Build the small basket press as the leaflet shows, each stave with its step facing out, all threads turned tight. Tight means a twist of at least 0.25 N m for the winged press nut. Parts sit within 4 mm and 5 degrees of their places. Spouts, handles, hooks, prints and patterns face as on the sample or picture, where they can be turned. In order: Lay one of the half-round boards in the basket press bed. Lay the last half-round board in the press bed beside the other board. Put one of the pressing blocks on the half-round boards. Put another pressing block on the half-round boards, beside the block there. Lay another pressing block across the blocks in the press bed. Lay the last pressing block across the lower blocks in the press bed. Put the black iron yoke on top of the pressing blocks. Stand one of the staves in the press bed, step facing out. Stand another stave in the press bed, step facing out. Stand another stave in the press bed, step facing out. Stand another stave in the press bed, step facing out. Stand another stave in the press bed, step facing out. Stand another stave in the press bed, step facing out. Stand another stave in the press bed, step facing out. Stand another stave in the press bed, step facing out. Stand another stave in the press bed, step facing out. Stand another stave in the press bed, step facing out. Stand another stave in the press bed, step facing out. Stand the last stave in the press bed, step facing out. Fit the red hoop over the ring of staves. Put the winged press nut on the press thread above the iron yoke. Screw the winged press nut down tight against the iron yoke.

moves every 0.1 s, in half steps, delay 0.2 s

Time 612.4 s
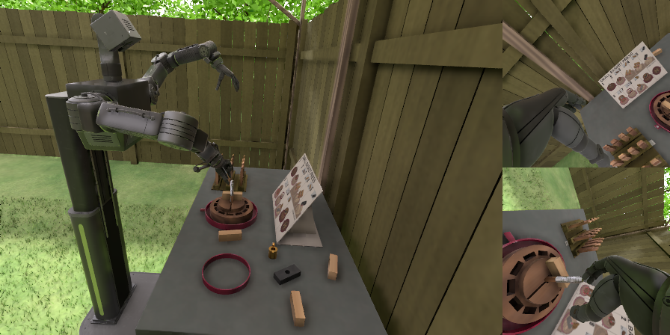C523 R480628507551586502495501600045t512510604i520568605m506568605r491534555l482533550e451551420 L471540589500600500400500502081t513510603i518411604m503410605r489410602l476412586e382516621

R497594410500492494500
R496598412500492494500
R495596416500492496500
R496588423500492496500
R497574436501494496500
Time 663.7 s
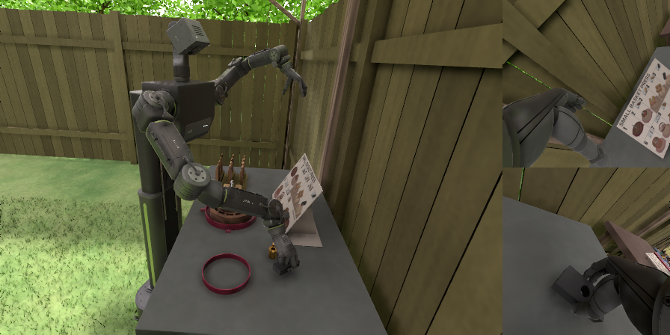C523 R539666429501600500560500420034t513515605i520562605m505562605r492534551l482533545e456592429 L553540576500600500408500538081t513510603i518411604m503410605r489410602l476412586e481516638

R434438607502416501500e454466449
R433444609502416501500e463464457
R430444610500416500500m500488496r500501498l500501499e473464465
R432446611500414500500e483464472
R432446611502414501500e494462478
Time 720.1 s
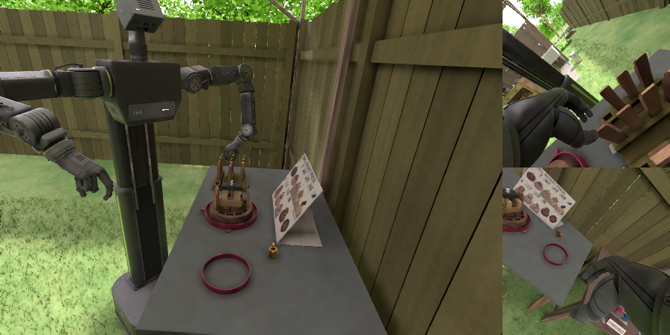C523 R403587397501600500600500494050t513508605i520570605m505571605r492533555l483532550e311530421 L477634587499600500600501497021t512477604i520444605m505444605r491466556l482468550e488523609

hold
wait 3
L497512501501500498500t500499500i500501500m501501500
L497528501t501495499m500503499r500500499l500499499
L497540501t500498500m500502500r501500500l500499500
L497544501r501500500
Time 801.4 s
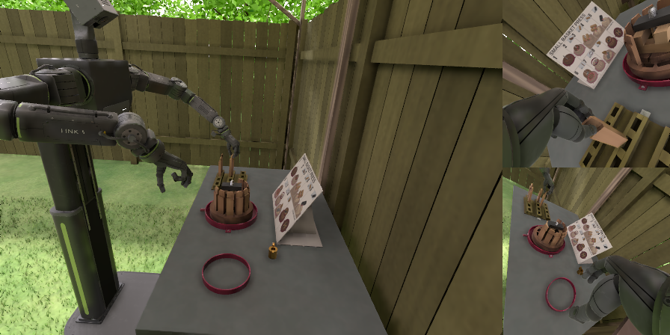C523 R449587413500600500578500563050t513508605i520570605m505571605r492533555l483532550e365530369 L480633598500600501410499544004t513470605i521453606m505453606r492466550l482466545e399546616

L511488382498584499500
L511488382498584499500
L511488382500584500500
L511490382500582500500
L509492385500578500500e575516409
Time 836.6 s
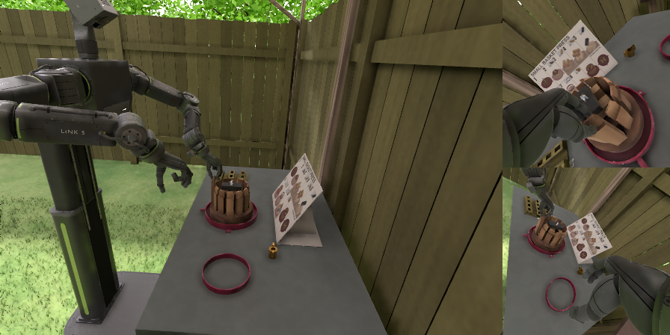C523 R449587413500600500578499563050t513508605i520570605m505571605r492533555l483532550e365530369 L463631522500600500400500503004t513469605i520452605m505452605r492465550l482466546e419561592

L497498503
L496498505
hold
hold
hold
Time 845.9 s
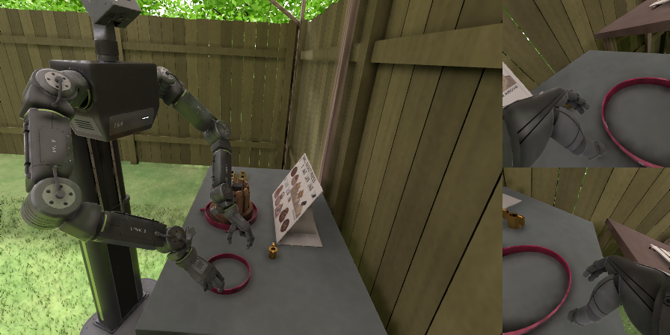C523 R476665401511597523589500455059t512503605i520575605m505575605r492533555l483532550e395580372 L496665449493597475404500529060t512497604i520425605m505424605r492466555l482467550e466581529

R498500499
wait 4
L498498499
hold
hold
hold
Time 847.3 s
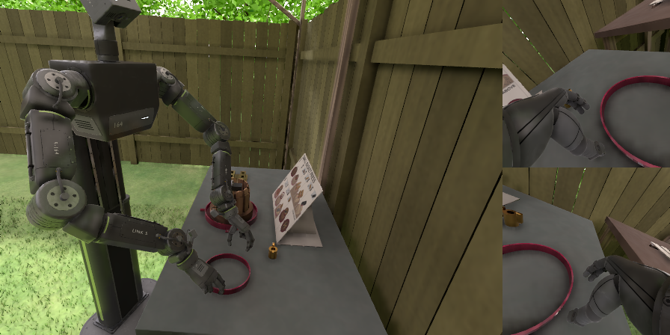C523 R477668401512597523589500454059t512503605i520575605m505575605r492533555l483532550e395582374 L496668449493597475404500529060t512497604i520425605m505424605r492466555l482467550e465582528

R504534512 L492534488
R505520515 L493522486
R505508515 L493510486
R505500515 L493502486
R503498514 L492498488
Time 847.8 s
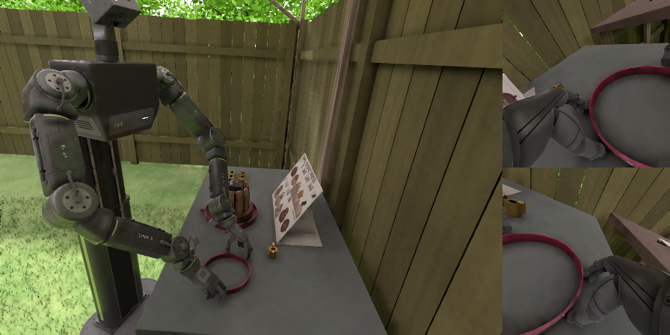C523 R478676404512597523589500454059t512503605i520575605m505575605r492533555l483532550e397587381 L495676446493597475404500529060t512497604i520425605m505424605r492466555l482467550e460587521

R504498517 L492498488
R504498517t502500500 L491498486t502500500
Rt504500500
Lt505500500
Rt507500500 L492498493499502502500t507500501
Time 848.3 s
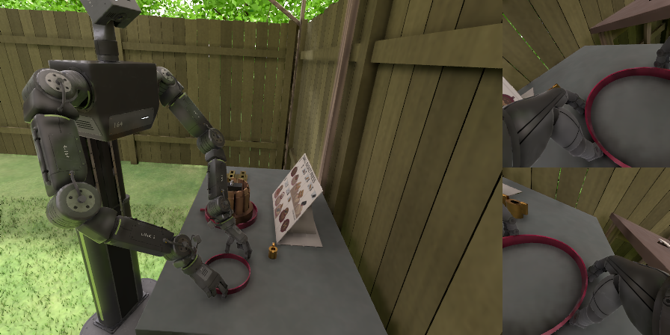C523 R479676406512597522588500453060t508503604i517576605m505575605r492533555l483532550e398587383 L494676444493597475404500528060t508497604i518424605m505424605r492466555l482467550e459587519

Rt508500500 Lt508500501
Rt509500501i503498501 L494498493
Rt510500501 Lt509500501
Rt510501501i504498501 Lt510500501i504502501
R502490512t511501501i504497501 L492490493
R502480512t508502501i504499501m500499500 L492480493t508500500m500501500e513488501
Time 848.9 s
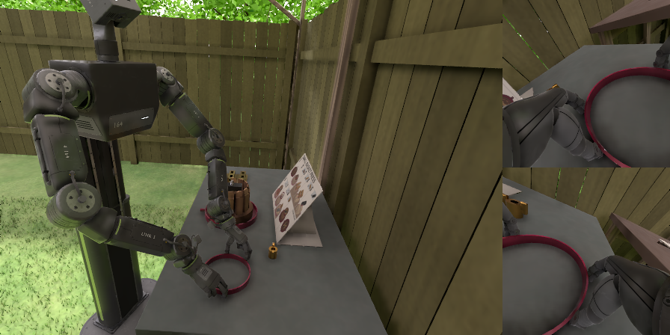C523 R479676406512597522588500453061t509502604i517577605m505575605r492533555l483532550e398588383 L494676444493597476404500528061t509497604i517423605m505424605r492466555l482467550e460587519

R504460512t505507500i502497500m500497499r500500499 L493460491t505496500i502504500m500503500r500500499l501500499
R503442514t504514500i502494500m500493499r500500498l500500498e503472467 L493442491t504495500r500500497l501500498
R501428513t505522499i501489500m500490499r500500497 L492428493
R499420513t506519499 L492420493t504495501l500500498
R500416511t506510500i502491501m500498500r500500498l501500498 L492416493t505497501r500500498l500500498
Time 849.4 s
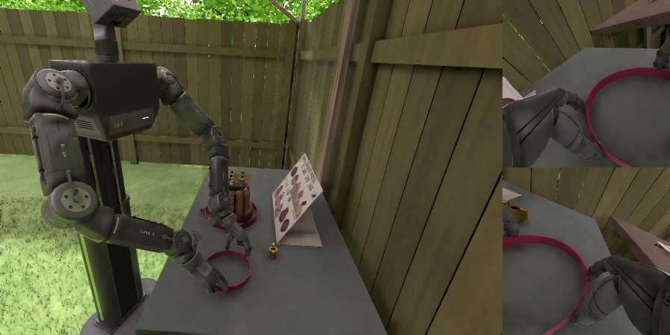C523 R479671406512597522588500453057t508505604i517578605m505573605r492533555l482532550e397585379 L494671444493597476404500528059t509496604i517423605m505426605r492466555l482467550e463584521

R502414512t507502500i503493500m500504500r500500498 L492414493t505498501m500499500e530462523
R500416511t507498500i503494500m500506500r500500498l501501498 L494416493t506499500i503504501e530460521
R500416511t507497501i503495500m500506501r500500498l500500498 L494414493t506498500e529460518
R500416511t507497501i503497501r500501498l500501499 L494414493t506495501i503505501m500501500e526462517
R500414511t506497501m500503501r499501499l499501500 L493414495t506495501r500499499l500499499e525462514
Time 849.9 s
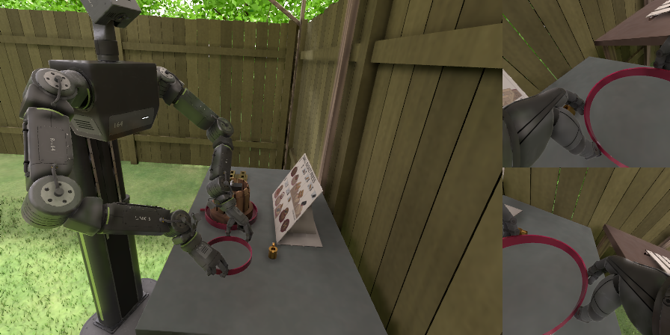C523 R479653406512597522588500453049t506511604i517576605m505569604r492533551l483533546e396577370 L494653444493597476404500528059t507496604i517422605m505426605r492466552l482467547e469577529

R500414511t506497500i503498500r499501501 L491414494t507497501
R500414511i503499500l500500501e508460475 L492416493
R500420511t506497501m500501500r500500502l501500502 L494420493t507496500
R500426511t506498501r500500502 L494426493
R500442511t506498501r500500502 L493442495
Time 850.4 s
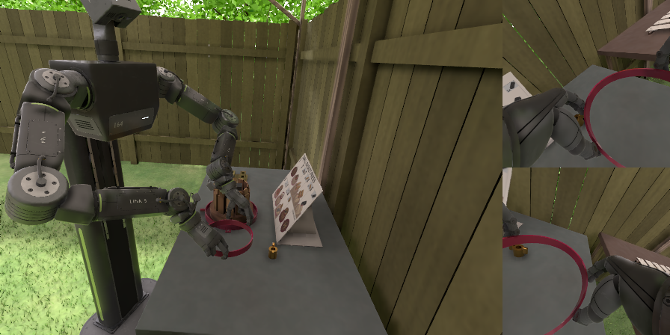C523 R479635406512597522588500453055t506507604i517576605m505574605r491534551l482534546e395569364 L494635444493597476404500528058t506495604i517422605m505427605r492465551l482466546e474569533

R500458511r500500502l500499501 L493458495t507497501m500499500
R500476511 L493476495t507498501i503504500
Rt506501500 Lt507499501r500500501l500501501
Rt506502500i503497500r500500499 Lt507499501m500499500
Rm500499499l500501499 Lt507499501r500501502l500501502
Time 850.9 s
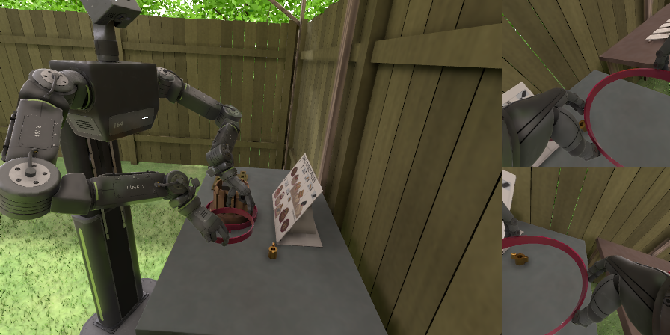C523 R479624406512597522588500453057t506505604i516576605m505574605r491534553l482533548e395564361 L494624444493597476404500528059t506495604i517422605m505427605r492465551l482466546e476564535

Lt507499501i503503501
Rt506500501i503498501m501500500 Lm500499500r500501502 B500501501
B497506509
Rm500501501l501500501 Lt507496501i503505501m500501500 B491515524
Rt506500501m500501500r500500501 Lt507495501m500502500r500499499l500500499 B484526541
Lt507494501r500500498l500499498 B479534555
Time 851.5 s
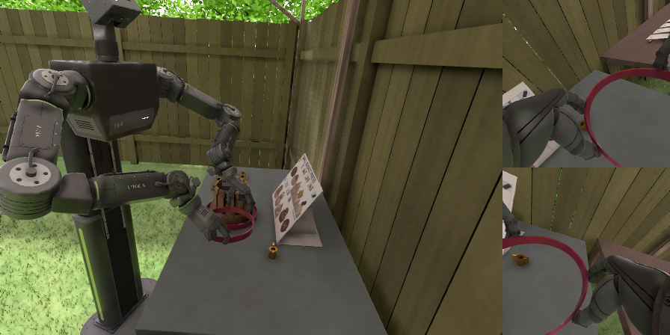C523 R480624407512597523589500454057t506505604i516577605m505574605r492534553l482534547e396564362 L495624445493597476404500527060t506496604i517422605m505425605r492466553l482467548e476564537

Li503506500 B476539563
R497494518500496500500t506503500i503496500m500498500 Lr500500498 B475541566
Rt506508500i503494500m500496500r500500498l500500499 Ll501500499 B476540563
Rt506511500i503492500m500495500l500500498 B479534555
Rt506507501i503494501m500497500 Lt507497501i503505501r499499499 B484526543
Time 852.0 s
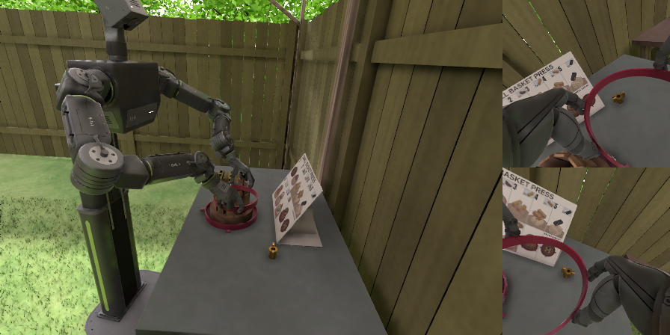C523 R488624454507597524596500473057t506505604i516577605m505575605r492534553l482534548e415564390 L495624493498597474400500507058t506495604i517422605m505427605r492466551l482466546e457564578

Rt506503501i503495501m500501500r500500498l500500498 Lm500499500 B490517527
Rt506501501i503496501r500500498l500500498 Lt507498501i503504501r499500500l500500501 B497507511
Rt506500500m500503500r500501499 Lt507497501i503505501r500500501
Rt506499500i504496500l501500500 Lt507495500i503506500m500501499
Ri504497500r500500501l500500502 Lr500499500l500500499
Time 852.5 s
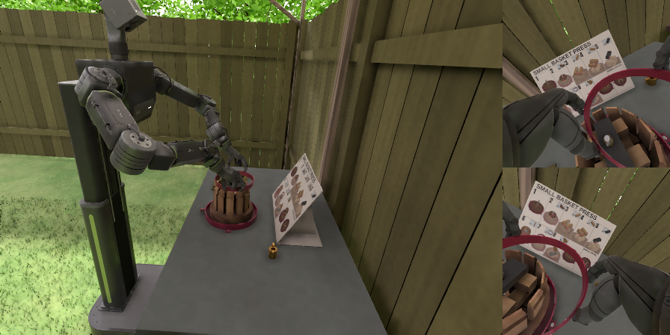C523 R487624484503597525599500487055t506507604i516577605m505572605r492534551l482534546e425564411 L488624524502597474400500493058t506495604i517422605m505426605r491465550l482466546e440564603

Rt506499501m500501500r500500502 Lm500501500r500499499
Rl500500502 Lt507496501i503505501
Rt506499501m500501500r500500502 Lt507497501i503504501m500499501
Rl501499501 Lt507498501r500501501l501500501
Lt507499501m500499500
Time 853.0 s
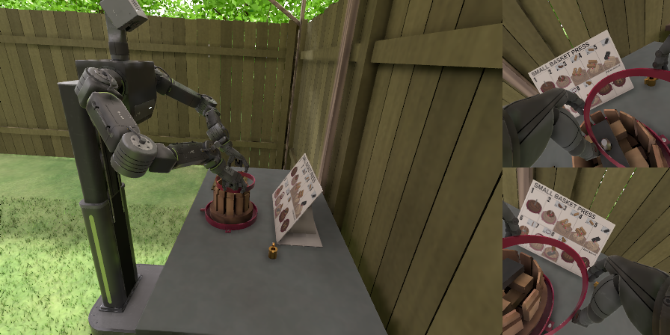C523 R488624482503597525599500487057t506505604i516577605m505574605r492535552l482534547e425564411 L489624523501597474400500493058t506495604i517422605m505427605r492465550l482466545e441564603

Rt506501500l500500501 Lm500499500r500501502l500501502
Rt506502500i503497500m500499500 Lt507499501i503503501
Rr500500499l500501499 Lt507497501i503504501
R496496511 L495496496t507495501i503505501m500501500
R494498519t506500501 L492498503t507495500i503506500r500499499l501499499
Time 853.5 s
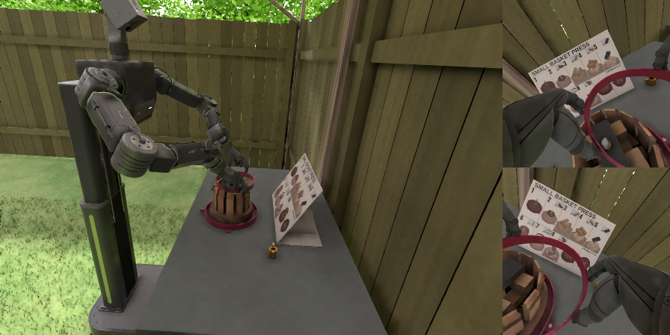C523 R488624482503597525599500487057t507505604i516577605m505574605r492534553l482533548e425564411 L489624523501597475400500493059t506496604i517422605m505426605r492466552l482467547e441564603

R493498529m500501500 L490498513r500499498
R487500544i504498501r500500501l500499501 L487500527l501499498
R483502558t506500501 L484502541
R480508572 L480508555t507497501i503504501
R478514577t506499500r500500501 L477514562t507498501l500500501
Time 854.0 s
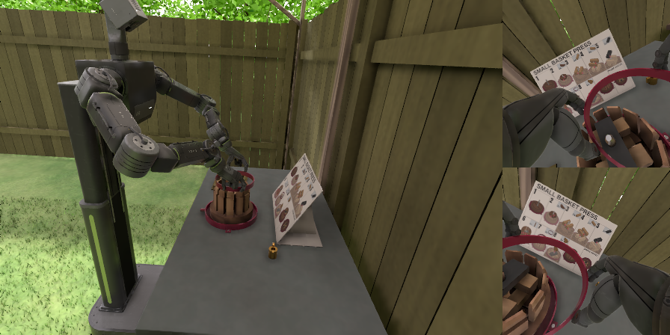C523 R487624485503597525599500487058t506505604i516577605m505574605r492534552l482534547e426565413 L489624526502597475400500493058t506495604i517422605m505427605r492465551l482466546e439564605

R480524572t506503500i503496500m500499500 L480524555t507499501m500499500r500501501
R483530558t506507500i503494500m500497499r500500499l501501499e514526545 L484530541r500501502l500501502e479498526
R489532539t506506501m500497500r500500498l501501498 L488532523t507499501i503503500
R493528523t506503501i503496501m500499500 L491528507t507499501r500500502l500501502
R495516513t506501501m500501501r500500498
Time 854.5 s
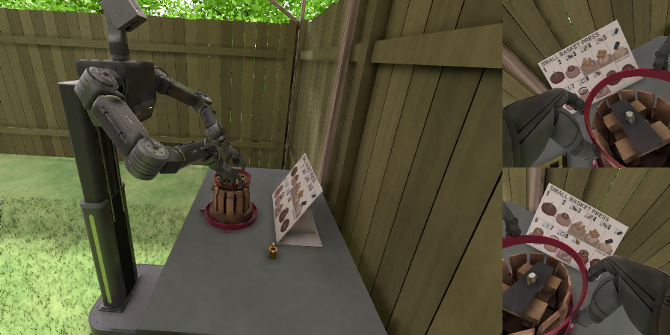C523 R484629499503597525599500487057t507506604i516577605m505574605r492534553l482533548e429572422 L485629539502597474400500493059t506496604i517422605m505426605r492466551l482466546e432563615

R494506509i504497500 L494506493
Rt506500500i504497500m501502500r499500500l500500501 Lr500500501
Rr500500501
Rt506500501r500500502
Rt506499501i503498501l500499501 L497498492
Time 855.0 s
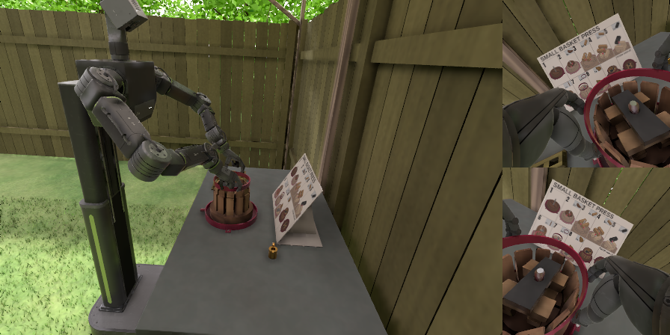C523 R483633501503597525599500487057t506505604i517577605m505574605r492534551l482534547e429574424 L485633541502597474400500493060t506496604i516422605m505426605r492466554l482467548e431564616

R498502506 L497504490499502502500
R498508506499498502500r500500501l500500501 L498508488
R498512506t506501500i503497500 L498512488r500500499
R496512505t506505500i503495500m500498500r500500499 L497512490497502501500
R495512507502498501500t506507501i503494501m500497500r500500498l500500498 L495512491
R495512507t506505501i503495501m500498500 L495512491
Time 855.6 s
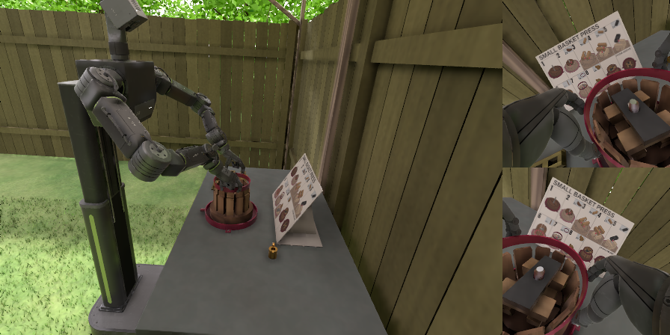C523 R483634500502597524599501487058t507505604i516577605m505575605r492534553l482533548e429574425 L485634541501597475400499493060t506496604i517422605m505426605r492466554l482467548e431564615

R497514507t506503501i503496501r500500498 L495512491
R497514507t506501500i503496500m500501500 L497514490
R497516507t506500500i503497500 L497516490
R495516507m500502500r500500501l501500501 L495518491
R494516509t506500501r500500502 L495516491
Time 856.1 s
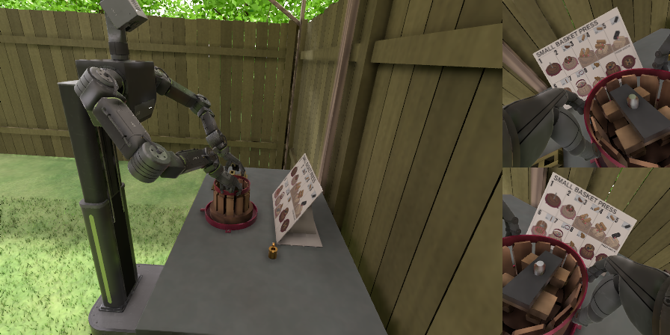C523 R483638500502597524599501487056t507506604i517577605m505573605r492534551l482533546e428575425 L485638541500597474400499493060t506496604i517422605m505426605r492466553l482467548e431566614

R494514509 L495512491
R497508507t506500501r500500502l500500501 L497506492
R497502507l500500501
Lt506498501i503504501
Rt506500500l500500501
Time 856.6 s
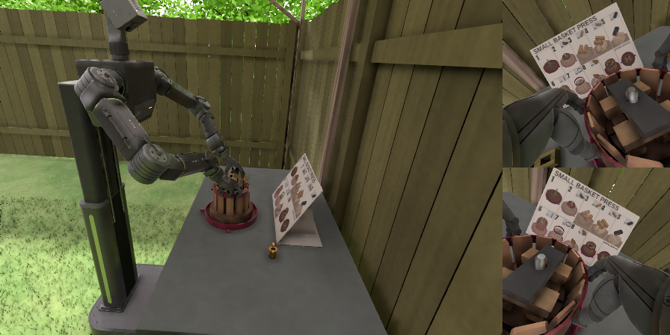C523 R483641500502597524599501487058t507505604i517577605m505574605r492534553l482533547e428577426 L485641541500597474400499493060t506496604i517422605m505426605r492466553l482467548e430568613

Ri503498500
Ri502498500m500501500r500500501 L497500492t506497501i501503501l500500499
R497500501t506499501i502499501m500502500l500500501 L497500497t506498501i502502501m500499500l501500500
R496498494t506497501i502501501m500503500r500500501 L497500503t506501500i502500500m500497500r500500502l500500501
R496498488t505496501m500503500r500500501l500500501 L496500509t506503500i502499500m500496500
R497498481t505496500i502501500e501490487 L498498516t506504500i502499500
R497490480i503500500 L498490521t505504500i503499500r500500501l500500501
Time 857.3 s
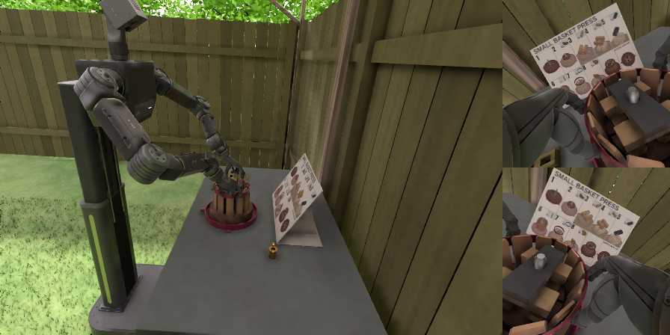C523 R483641500502597525599501487061t508503604i517578605m505576605r492534554l482533549e427577426 L485641541500597474400499494060t507497604i517422605m505425605r492466553l482467548e430568613

R498478478i502500500m500501500 L498478521t503502500i502500500e500478517
R497460480i501500500 L497460518t500501500i501500500
R498450484 L499450514t499500500
R498454488t499500500 L498454510
R499466493 L500466506
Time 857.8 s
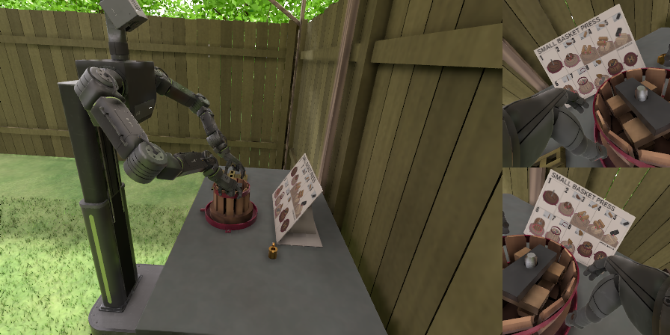C523 R483638496502597525599501488066t513500604i520578605m505578605r492534555l482533550e427574422 L485638545500596474400499494066t514501604i520422605m505422605r492466555l482467550e429565617

R497482497 L499480504
hold
hold
R498498499
hold
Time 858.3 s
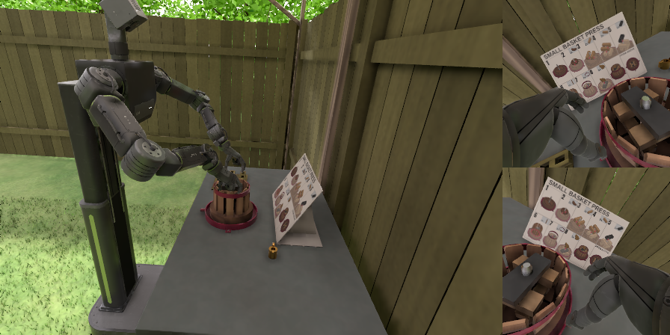C523 R483631494502597525599501488066t512499604i520578605m505578605r492534555l482533550e427571419 L485632547500596474400498494067t513501604i520421605m505422605r492466555l482467550e429561619

hold
hold
R498492499
R498486499
R498484499
R498486499
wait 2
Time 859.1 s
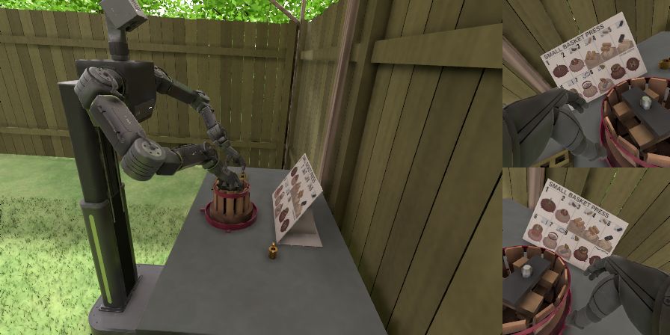C523 R483630494502597525599501488066t512499604i520578605m505578605r492534555l482533550e427570419 L485632547500596474400498494067t513501604i520421605m505422605r492466555l482467550e429561620

hold
hold
B506503500
B518509500
L502502501 B530516501
B538521501
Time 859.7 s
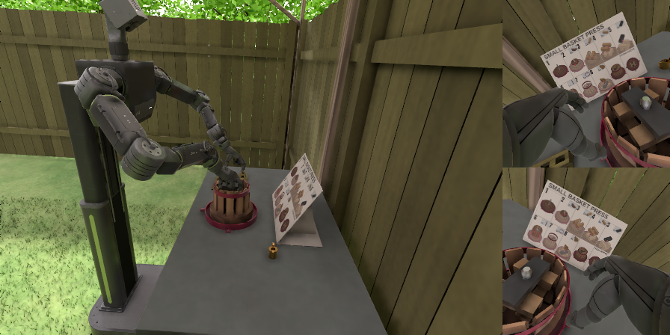C523 R483628494502597525599501488066t512499604i520578605m505578605r492534555l482533550e428570419 L485631547500596474400499494067t513501604i520421605m505422605r492466555l482467550e429561620

B544523501
B546524501
B543523501
B537520500
B529515500
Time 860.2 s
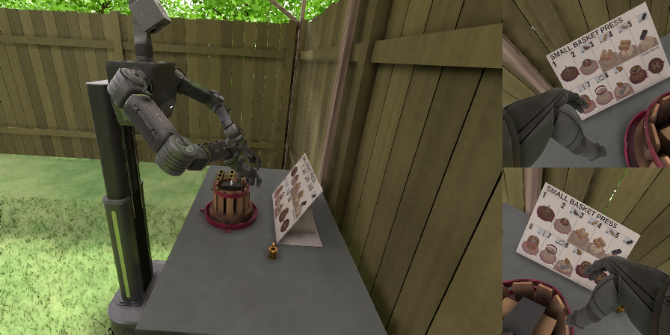C523 R506629506501597525599502488066t512499604i520578605m505578605r492534555l482533550e450570430 L508632558500596473400498494067t513501604i520421605m505422605r492466555l482467550e450561630

B518509500
R493496495
hold
hold
hold
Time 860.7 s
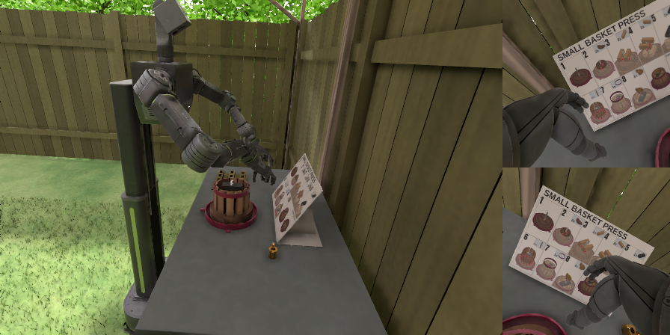C523 R519629513501597525599502488066t512499604i520578605m505578605r492534555l482533550e463570436 L521632565500596473400498494067t513501604i520421605m505422605r492466555l482467550e463561637

hold
hold
hold
hold
hold
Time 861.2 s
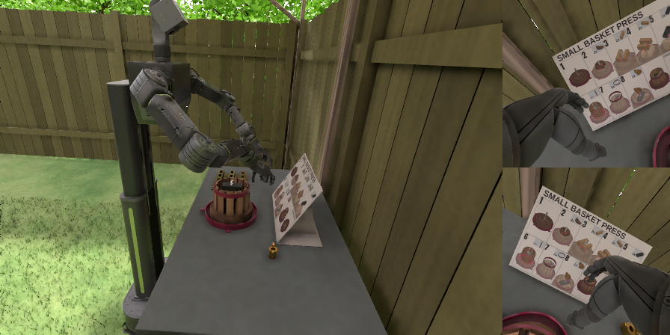C523 R519629512502597525599502488066t512499604i520578605m505578605r492534555l482533550e463570436 L520632564500596474400498494067t513501604i520421605m505422605r492466555l482467550e463561637

hold
hold
hold
R502506484t500505500i500496500m500496500 L496492511502500501500
R504514463503500499500t500506500i500495500m500495500 L491484527504502500500
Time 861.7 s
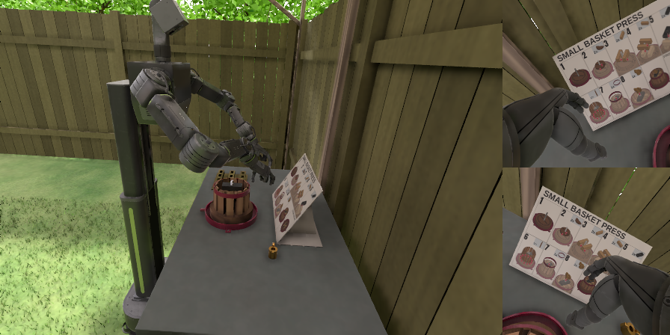C523 R518629512502597525599501488066t512499604i520578605m505578605r492534555l482533550e463570436 L520632564500596474400498494067t513501604i520421605m505422605r492466555l482467550e463561637

R508526436m500495500 L484470550509504499500
R511534418503502499500t500505500i500495500m500495500 L479460569511504500500
R513544402504502500500t500505500i500498500m500498500 L476450587513504499500
R514552394505502498500t501512500i499494500m500494500r500500499l500500499e466486461 L473444599515506500500
R517556393505502498500t500503500i500499500m500499500r500500501l501500500 L471440605517506500500
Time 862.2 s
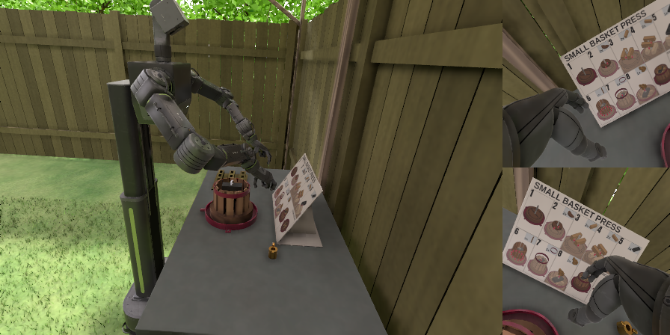C523 R520633503502596526599501488055t512505604i520573605m505573605r492534555l482533550e459569431 L518627572500597478400499495067t513501604i520421605m505422605r492466555l482467550e460557642

R517556393505502498500t500499500 L471438605517506500500
R517556393r500500501l500500501 L471438605517506500500
R516556390503502497500 L472440603518506499500
R516556390503502497500 L474444593515506500500
R515556392505502498500t500499500 L477452579513506499500
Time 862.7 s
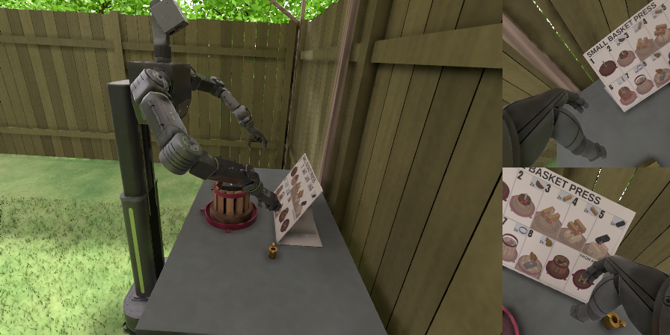C523 R524645479503595530599501487048t513510604i520570605m505571605r492534556l483533550e452567423 L512614595500599490400500499067t513501604i520421605m505422605r492466555l482467550e444543655

R517554399 L484464556511504500500
R514550411503502499500 L490478537
R511540429 L494488519
R509530452501502498500
R504516474
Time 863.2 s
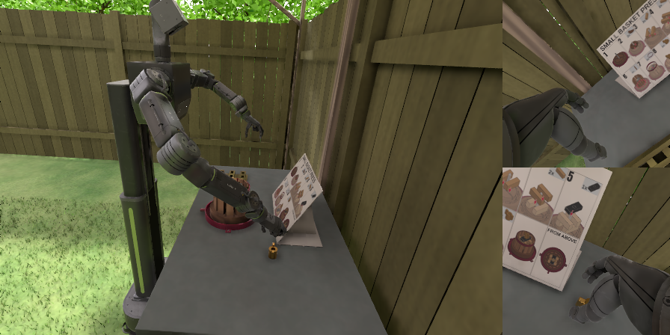C523 R528658456504594533599500486050t513508604i520571605m505571605r492534556l482533550e452567424 L508605612500600499400500503067t513501604i520421605m505422605r492466555l482467550e431535660

R500506489
R497500497500500500500
hold
hold
L498500499
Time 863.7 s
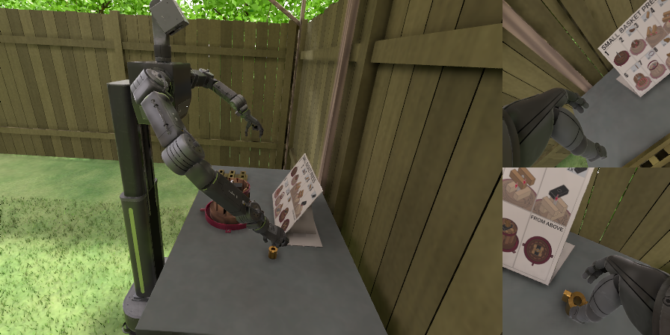C523 R530662450505594534599500485050t513508604i520571605m505571605r492534556l482533550e454568425 L508604613500600500400500503067t513501604i520421605m505422605r492466555l482467550e430534660

R499502502t500502500i500498500m500498500
R497514501t500505500r500500499
R497528501500498500500t500502500r499500500
R497538501t500505500i500498500m500498500r500500499
R497542501t500502500i500497500m500497500r500499500
R497540501t500504500i500495500m500495500
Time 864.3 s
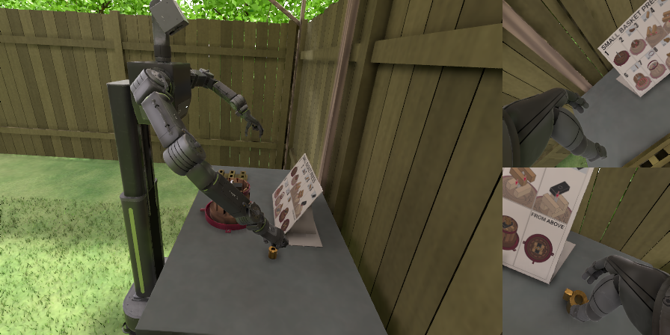C523 R530664450505594534599500486045t513511604i520569605m505569605r492534555l482533550e454569427 L508604613500600500400500503067t513501604i520421605m505422605r492466555l482467550e430534660

R498532499t500504500i500495500m500495500
R498518499t500504500i500495500m500495500
Rt500504500i500495500m500495500r500501500
Rt500504500i500495500m500495500
Rt500499500i500495500m500495500
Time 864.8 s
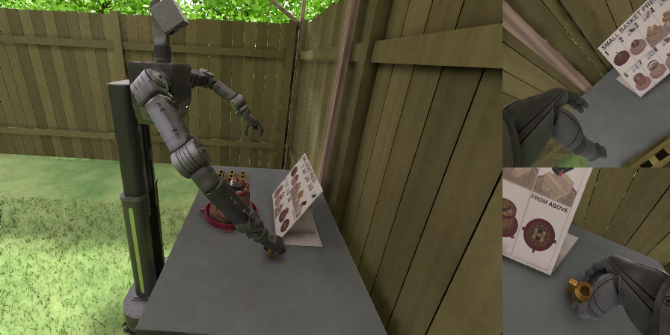C523 R530672450504594534599500486034t513516604i520563605m505563605r492533555l482533550e457575434 L508604613500600500400500503067t513501604i520421605m505422605r492466555l482467550e430534660

R498500499i500494500m500495500
Ri500494500m500500499
Rt500502500i500499500m500499500
R496496500t500509499i499499499m500498499r500500499l500500499
R493480506t501514498i499497499m500495499r500500498l501500498
